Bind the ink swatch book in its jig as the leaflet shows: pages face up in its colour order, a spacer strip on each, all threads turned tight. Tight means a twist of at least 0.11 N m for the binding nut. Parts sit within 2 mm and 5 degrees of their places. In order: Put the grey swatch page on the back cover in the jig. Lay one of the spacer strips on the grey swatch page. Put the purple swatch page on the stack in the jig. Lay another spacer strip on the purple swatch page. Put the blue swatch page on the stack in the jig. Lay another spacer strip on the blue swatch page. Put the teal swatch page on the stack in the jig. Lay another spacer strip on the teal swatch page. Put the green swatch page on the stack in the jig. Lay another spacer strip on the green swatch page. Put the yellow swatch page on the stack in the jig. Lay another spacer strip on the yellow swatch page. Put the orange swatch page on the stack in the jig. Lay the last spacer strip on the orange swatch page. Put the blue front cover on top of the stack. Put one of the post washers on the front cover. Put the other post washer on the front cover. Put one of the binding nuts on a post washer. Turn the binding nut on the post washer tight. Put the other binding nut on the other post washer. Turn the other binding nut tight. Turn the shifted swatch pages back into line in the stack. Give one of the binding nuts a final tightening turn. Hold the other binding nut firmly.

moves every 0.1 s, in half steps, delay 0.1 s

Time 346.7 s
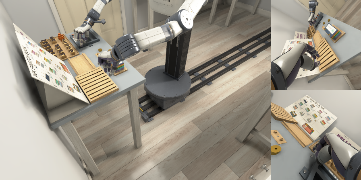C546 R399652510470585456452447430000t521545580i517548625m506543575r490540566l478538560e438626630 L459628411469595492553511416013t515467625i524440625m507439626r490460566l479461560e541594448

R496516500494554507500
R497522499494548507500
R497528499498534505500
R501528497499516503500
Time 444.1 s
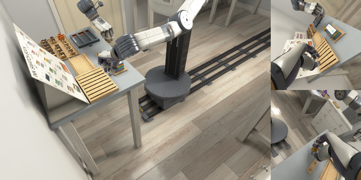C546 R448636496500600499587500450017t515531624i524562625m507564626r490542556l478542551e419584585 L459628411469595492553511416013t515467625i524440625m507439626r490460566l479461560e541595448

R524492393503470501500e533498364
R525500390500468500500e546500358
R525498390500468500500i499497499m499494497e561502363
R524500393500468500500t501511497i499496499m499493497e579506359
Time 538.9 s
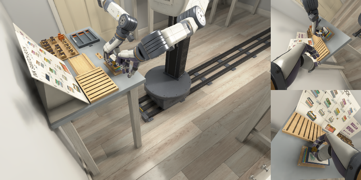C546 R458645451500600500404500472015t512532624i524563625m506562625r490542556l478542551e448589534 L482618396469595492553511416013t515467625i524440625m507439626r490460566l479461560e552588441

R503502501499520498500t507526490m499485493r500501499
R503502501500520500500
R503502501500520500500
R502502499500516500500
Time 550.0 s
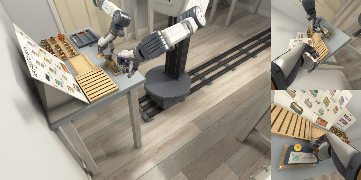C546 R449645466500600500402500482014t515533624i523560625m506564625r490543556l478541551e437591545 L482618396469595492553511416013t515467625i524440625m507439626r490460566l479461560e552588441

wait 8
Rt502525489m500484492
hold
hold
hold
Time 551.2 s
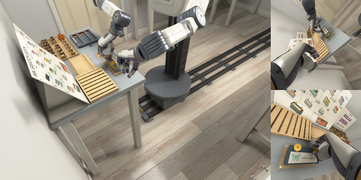C546 R449645466500600500402500482014t515533624i524560625m507564625r490543556l478541551e437591545 L482618396469595492553511416013t515467625i524440625m507439626r490460566l479461560e552588441

hold
hold
hold
hold
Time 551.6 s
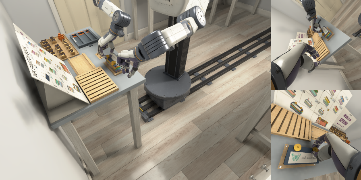C546 R449645466500600500402500482014t515533624i524560625m507564625r490543556l478541551e437591545 L482618396469595492553511416013t515467625i524440625m507439626r490460566l479461560e552588441

hold
R499502503500506500500
R498504505500510500500
R498502505500510500500
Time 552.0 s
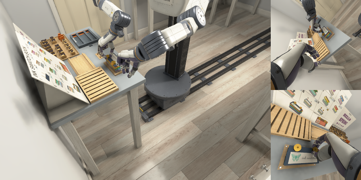C546 R449645466500600500401500485014t515533624i524560625m507564625r490543556l478541551e437591545 L482618396469595492553511416013t515467625i524440625m507439626r490460566l479461560e552588441

R500502504
hold
hold
hold
R500504504502506499500
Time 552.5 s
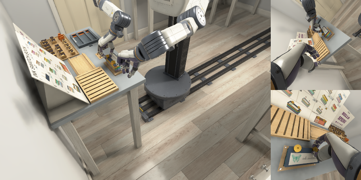C546 R449645466500600500401500487014t515533623i524560625m507565625r490543556l478541551e438592545 L482618396469595492553511416013t515467625i524440625m507439626r490460566l479461560e552588441

R500504504501510497500
R500504504499510498500
hold
hold
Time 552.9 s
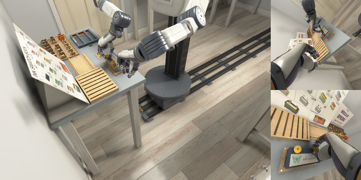C546 R449645466500600499400500492014t514533623i524560625m508565625r490543556l478541551e438592544 L482618396469595492553511416013t515467625i524440625m507439626r490460566l479461560e552588441

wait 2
Rt504524490m498482492
R500504504502502499500
R500504504502506499500
R500504504503510501500
R502504504502510499500
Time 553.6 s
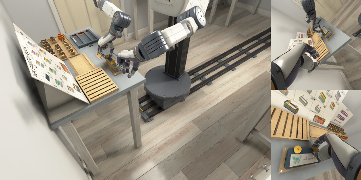C546 R449645466500600499400500494014t514533623i524560625m507565625r490543556l478541551e439592543 L482618396469595492553511416013t515467625i524440625m507439626r490460566l479461560e552588441

Rt506525491
hold
R501504506
hold
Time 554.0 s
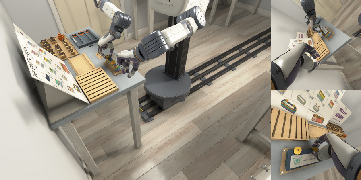C546 R449645466500600500400500497014t514533624i524559625m507565625r490543556l478541551e439592543 L482618396469595492553511416013t515467625i524440625m507439626r490460566l479461560e552588441

hold
hold
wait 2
Rt507525490
hold
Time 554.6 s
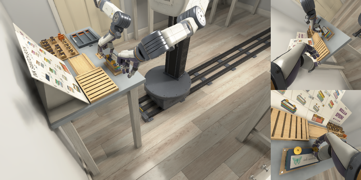C546 R449645466500600500400500497014t514533624i524560625m507565625r490543556l478541551e439592543 L482618396469595492553511416013t515467625i524440625m507439626r490460566l479461560e552588441

hold
hold
hold
hold
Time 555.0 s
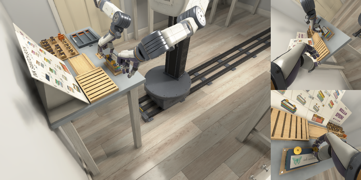C546 R449645466500600500400500497014t514533624i524560625m507565625r490543556l478541551e439592543 L482618396469595492553511416013t515467625i524440625m507439626r490460566l479461560e552588441

hold
R502504504500498500500
R502504504500494500500
R499504503503490501500
R499504503503490501500
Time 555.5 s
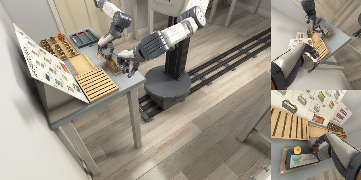C546 R449645466500600499400500494014t515533624i524560625m507565625r490543556l478541551e439592544 L482618396469595492553511416013t515467625i524440625m507439626r490460566l479461560e552588441

R501504502500492500500
R501502502500492500500
R499502503
hold
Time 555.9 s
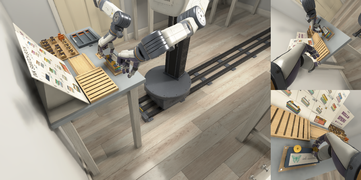C546 R449645466500600500401500487014t516533624i524560625m507564625r490543556l478541551e438592544 L482618396469595492553511416013t515467625i524440625m507439626r490460566l479461560e552588441

hold
hold
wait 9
R498502501500490500500t503520493i498493498m499486495
R498502501500482500500t501507498i499498499m499495498e490494511
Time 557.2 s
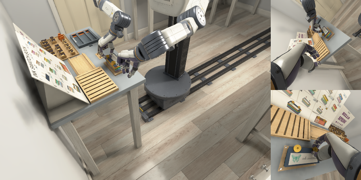C546 R449645466500600500401500487014t516533624i524560625m507564625r490543556l478541551e438592545 L482618396469595492553511416013t515467625i524440625m507439626r490460566l479461560e552588441

R498500501500484500500t500499500i500501500m500501500
R500500500500492500500t500497500i500503500m500503500
Rt500495500i500504500m501505500
R500498500500498500500t499490500i500511500m500510500r500500503l500500503
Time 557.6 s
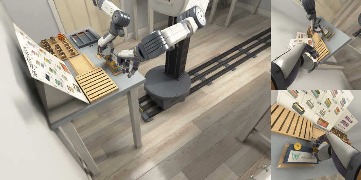C546 R449645466500600500403500477021t516529624i524564625m507567625r490543556l478541551e436591546 L482618396469595492553511416013t515467625i524440625m507439626r490460566l479461560e552588441

R500488500i500509500m500506500r500499504l500499503
R500476500t499495500i500505500m499501500r500498507l501498506
R500464500r500499504l500499503
R500452500r500501503
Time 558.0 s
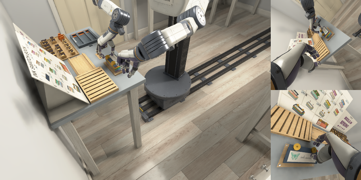C546 R449641466500600500403500477035t515521624i524572625m506572625r490541562l479540556e436589547 L482618396469595492553511416013t515467625i524440625m507439626r490460566l479461560e552588441

R499436503500498500500r500500502l500500502e495462502
R498424510500492500500e488452512
R493428527500476500500
R489444549502458499500r500499502l500500501
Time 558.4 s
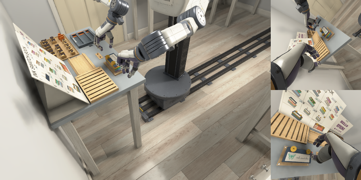C546 R448627468500600500405500469035t515521624i524572625m506572625r490541564l478540558e433581550 L482618396469595492553511416013t515467625i524440625m507439626r490460566l479461560e552588441

R482460563502448499500l500500501
R483472565499444498500
R485478564499444498500
R485478564500444500500l501499501
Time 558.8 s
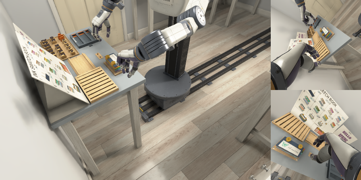C546 R445620481500600500423500436035t515521624i524572625m506572625r490540566l478540559e423579570 L482618396469595492553511416013t515467625i524440625m507439626r490460566l479461560e552588441

R484478562500444500500e475494604
R484478562500444500500e480496606
R485480564502446499500e487496602 Le499496498
R485482559502448499500
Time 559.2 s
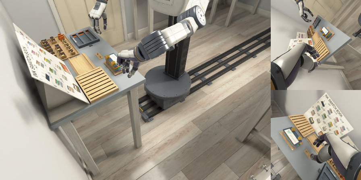C546 R442616494499600500453500412035t515521624i524572625m506572625r490540566l479539560e418578591 L482618396469595492553511416013t515467625i524440625m507439626r490460566l479461560e552588441

R491488537499466498500
hold
hold
hold
